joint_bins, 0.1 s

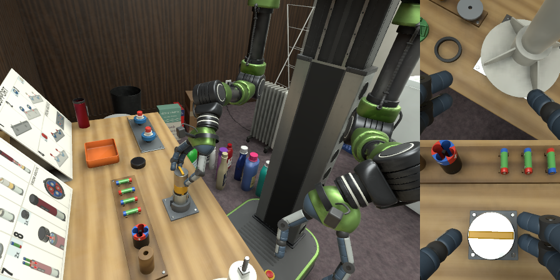R joints -18 -9 115 24 -64 105, 505 -78 133, 49 -11 -87, -19 -98 2, 51, tips 0 -35 145, 12 33 146, -12 34 147. L joints 22 -7 118 46 -90 74, 511 290 170, 52 8 -85, 16 -99 0, 69, tips 0 44 146, 12 -43 147, -12 -43 147. Torso joints 666. Base. Camera 826 335 573, -61 -60 -52, -74 67 8

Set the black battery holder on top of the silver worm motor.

128 128 129 128 127 129 106 128 128 128 128 128 128 128 128 128 128 128 128 128 128 128 141 128 128 128 128 128 128 128 128 128 128 128 128 128
